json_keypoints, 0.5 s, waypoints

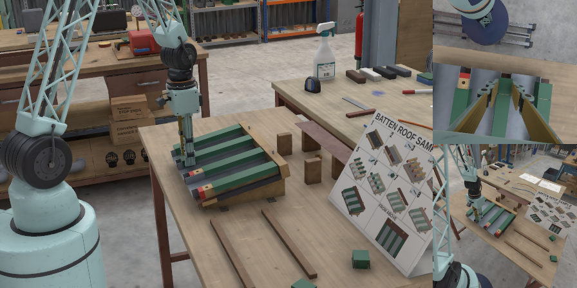R 519 -148 77, 1 0 -100, 72 69 0, 36. Base. Camera -902 -1069 816, 80 46 -38, 47 -88 -6
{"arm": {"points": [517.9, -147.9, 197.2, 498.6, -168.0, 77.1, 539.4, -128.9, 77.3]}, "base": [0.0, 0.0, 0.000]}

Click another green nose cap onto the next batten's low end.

{"arm": {"points": [518.0, -147.9, 198.8, 502.2, -164.4, 78.7, 535.9, -132.1, 78.9]}, "base": [-0.1, -0.1, 0.000]}
